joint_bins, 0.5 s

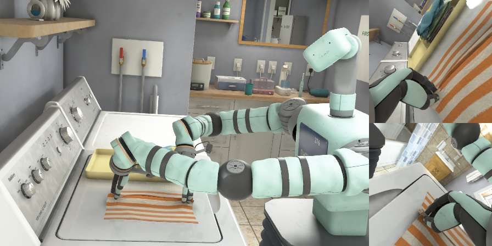R joints 66 46 -53 107 109 -77 2, 432 -31 28, 0 0 -100, 5 100 0, 1, tips 14 37 102, 17 50 104, 3 50 104. L joints 83 15 -49 39 108 -74 -37, 635 -40 27, 19 0 -98, -8 100 -2, 0, tips 14 -34 103, 19 -47 105, 4 -48 105. Torso joints 269. Base. Camera 577 1002 529, -11 -96 -26, -99 9 8

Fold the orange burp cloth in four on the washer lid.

143 134 132 130 145 120 136 0 128 128 128 128 127 128 128 128 128 139 131 131 130 133 114 141 1 128 128 128 128 128 128 128 128 128 128 128 128 128
